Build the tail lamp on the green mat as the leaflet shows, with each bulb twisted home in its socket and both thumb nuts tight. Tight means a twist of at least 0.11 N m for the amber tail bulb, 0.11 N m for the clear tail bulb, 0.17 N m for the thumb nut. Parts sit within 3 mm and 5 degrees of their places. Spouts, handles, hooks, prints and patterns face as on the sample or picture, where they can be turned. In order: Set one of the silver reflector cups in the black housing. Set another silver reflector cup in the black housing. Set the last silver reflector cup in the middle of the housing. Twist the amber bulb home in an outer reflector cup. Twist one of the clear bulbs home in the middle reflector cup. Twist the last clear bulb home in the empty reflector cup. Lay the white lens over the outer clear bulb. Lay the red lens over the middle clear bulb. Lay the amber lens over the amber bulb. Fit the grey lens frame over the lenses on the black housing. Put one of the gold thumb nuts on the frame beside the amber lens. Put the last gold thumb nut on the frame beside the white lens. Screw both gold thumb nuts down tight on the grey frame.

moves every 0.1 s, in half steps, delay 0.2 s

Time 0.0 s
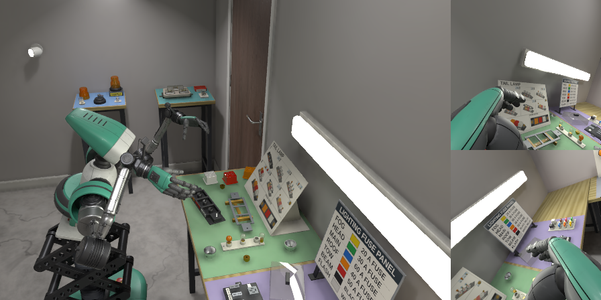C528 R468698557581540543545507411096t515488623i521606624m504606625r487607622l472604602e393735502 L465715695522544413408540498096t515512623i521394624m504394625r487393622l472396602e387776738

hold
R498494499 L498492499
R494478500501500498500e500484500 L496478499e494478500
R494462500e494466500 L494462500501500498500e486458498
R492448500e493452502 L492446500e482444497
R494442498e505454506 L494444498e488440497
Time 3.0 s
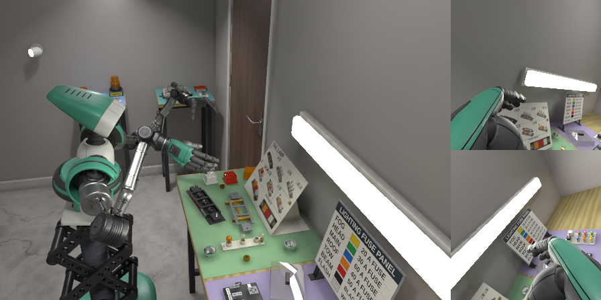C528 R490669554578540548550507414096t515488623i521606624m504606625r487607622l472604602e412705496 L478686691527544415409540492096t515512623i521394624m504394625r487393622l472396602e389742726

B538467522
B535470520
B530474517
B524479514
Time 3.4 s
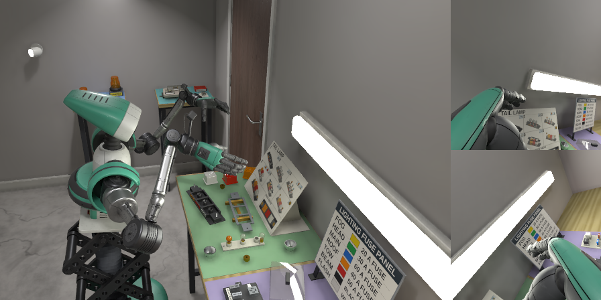C528 R513669552574540554556507417096t515488623i521606624m504606625r487607622l472604602e439705489 L492686688532544417409540486096t515512623i521394624m504394625r487393622l472396602e401742718

B516485510
B509492505
hold
hold
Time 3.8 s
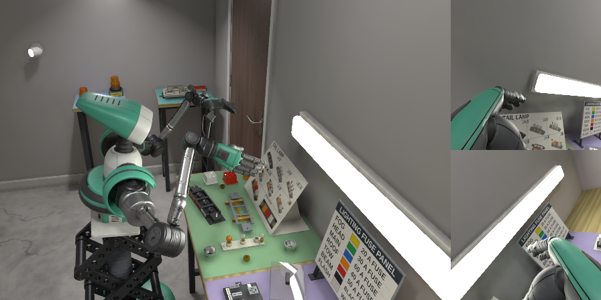C528 R526669551572540556559507419096t515488623i521606624m504606625r487607622l472604602e456705485 L500686687535545418410540483096t515512623i521394624m504394625r487393622l472396602e409742712

hold
hold
hold
R502502499
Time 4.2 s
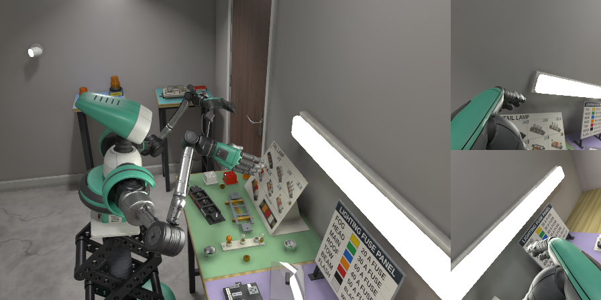C528 R525668552572540556559507419096t515488623i521606624m504606625r487607622l472604602e457705485 L499686687536544418410540483096t515512623i521394624m504394625r487393622l472396602e409742712

R500508500e505512504 L500508500e502508501
R499516502e509522505 L499516502e502518501
R499516502e511524505 L500518500e503520503
Re507510504 L500504500
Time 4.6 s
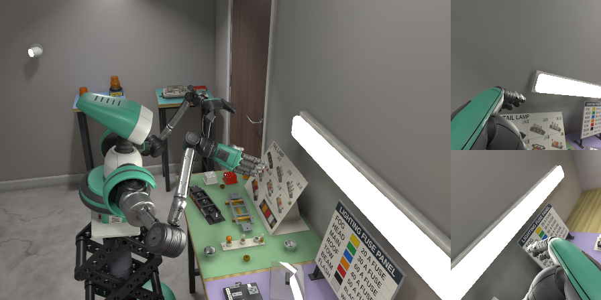C528 R526671552572540556559507419096t515488623i521606624m504606625r487607622l472604602e458708485 L500688687536544418410540483096t515512623i521394624m504394625r487393622l472396602e409744712

R499498498
hold
hold
hold
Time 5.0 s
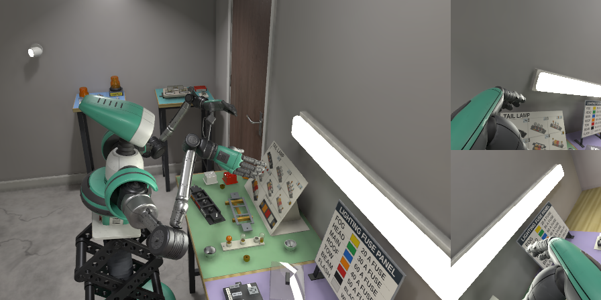C528 R526671552572540556559507420096t515488623i521606624m504606625r487607622l472604602e459709486 L500688687536544418410540483096t515512623i521394624m504394625r487393622l472396602e410745713

hold
Rr500498500
Ri501500500m501500500r500475500l501490505
Ri502500500m502500500r501445484l504460505
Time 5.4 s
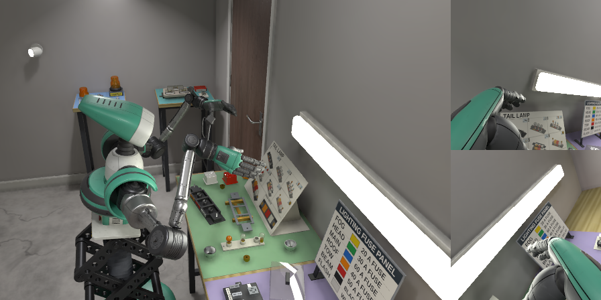C528 R526671552572540556559507419096t515488623i521606624m504606625r487607622l472604602e459709486 L500688687536544418410540483096t515512623i521394624m504394625r487393622l472396602e410745713

Ri502500500r502442458l507438483
Rr502464448l506450456
Rr501489463l503478457
Rr501499485l500499478
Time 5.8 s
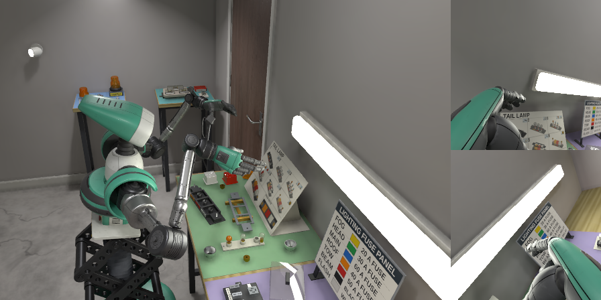C528 R526671552572540556559507419096t515488623i523605624m506606625r489544592l478548597e459709486 L500688687536544418410540483096t515512623i521394624m504394625r487393622l472396602e410745713

Rl500500494
Rr500500499l501500498
Rl501500498 Lr500503501
Li501500500m501500500r500525500l501510505
Rl500500498 Li502500500m502500500r501555484l504540505
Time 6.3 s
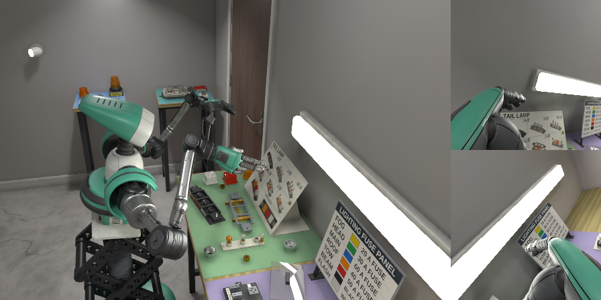C528 R526671552572540556559507419096t515488623i523606624m506606625r490540566l479538562e459709486 L500688687536544418410540483096t515512623i521394624m504394625r487393622l472396602e410745713

Li502500500r502558458l507562483
Lr502536448l506550456
Lr501511463l503522457
Ll500501475
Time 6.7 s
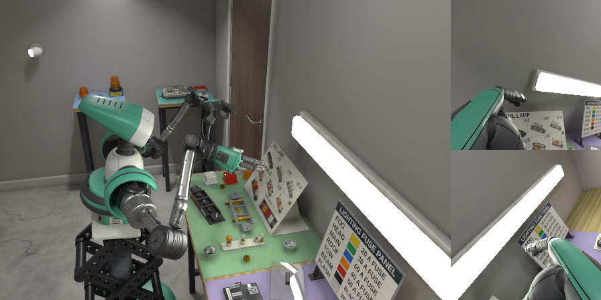C528 R526671552572540556559507419096t515488623i523606624m506606625r490540566l479539560e459709486 L500688687536544418410540483096t515512623i523395624m506394625r489459582l478460585e410745713

Ll500500494
R501500504502498501500t500503501i500494501m500497500 L504504501499498502500t500497501i500506501m500503500l500500497
R503502526513490504500t500509501i500488501m500491500 L525522507500492506500t500491501i500512501m500509500
R505504545524480505500t500512501i501486501m500488500 L548544514503484511500t500488501i501514501m500512500
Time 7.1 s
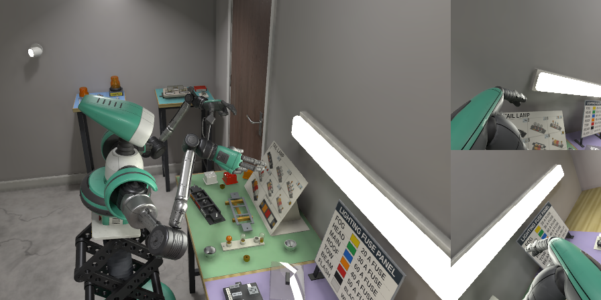C528 R526671552572540556559507420096t515488623i523605624m506606625r490540566l479539560e459709486 L500688687536544418410540483096t515512623i523395624m506394625r490460567l478462562e410745713

R504504556527476506500t500512500i501488500m500488500 L565558519504478514500t500488500i501512500m500512500
R501500554529476509500t500511500i500496500m500488500 L573564522504476516500t500489500i500504500m500512500
R497498553529476509500t500505500i500496500m500495500 L575566520503476518500t500495500i500504500m500505500
R495494551529476509500t500505500i500497500m501495500 L575566520503474518500t500495500i500503500m500505500
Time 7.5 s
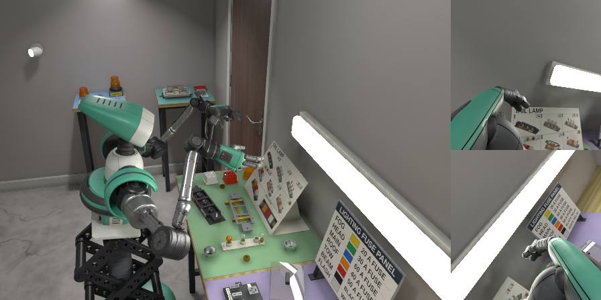C528 R526672562562532571568522430074t515502624i524588626m506592625r490540566l479539560e461711487 L511698691541549423410533472073t515498624i524412626m506408625r490460566l478461560e410745712

R495494546529476509500t500507500m500498500l500501499 L575566522504474516500t500493500m500502500r500500499l501499499
R493492544530478511500t501520499i499492500m500492499r500500497l500500498 L575566522504474516500t501480499i499508500m500508499r501500497l501499498
R491490543530480511500t500505500i500498500m500497500r500500499l500500499 L575568520505472518500t500495500i500502500m500503500r501500500l501500499
R490488541530480511500t500495500i500501500m500501500r500500501 L575566520505472518500t500505500i500499500m501500500r500500501
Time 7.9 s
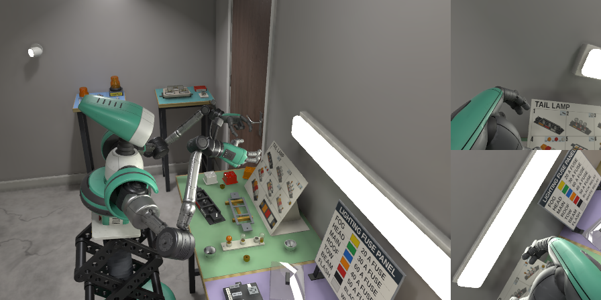C528 R525670573547519586577540449060t515510624i524585626m506586625r490540566l479539560e464714490 L527712695547556432412523458060t515489624i524415626m506414625r490460566l479461560e415744711

R487488538530480513500t499490500m500503500l501500501e519524520 L575566520504474516500t499510500l500500501
R487484536530480513500e520524523 L575568520504474516500m500498500
R487482536531480514500 L575568520503474518500
R486482533531480514500 L573570520503474518500
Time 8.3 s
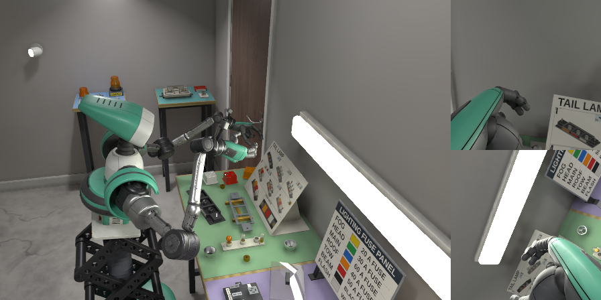C528 R522667582534502594578556471059t515510624i524584626m506585625r490540566l479539559e468717493 L543727700551564443419514443059t515490624i524416626m507416625r490460566l479461559e423743707

R485482529529480515500 L570574517506474516500
R486480525529482515500 L562580514506474516500
R487478523529482515500 L549588510505472518500
R485476521529482515500 L534594506503474518500
